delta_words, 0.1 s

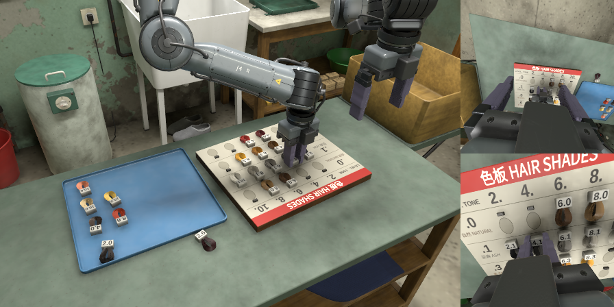R 172 619 754, -1 100 0, -86 -1 -51, 23. L 293 379 629, 0 100 0, -90 0 -45, 94. Base. Camera 1461, 1 62 78, 100 -1 0

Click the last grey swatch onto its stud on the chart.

R left 5 down 11 tipaway 0 close 23 L right 0 B500500500
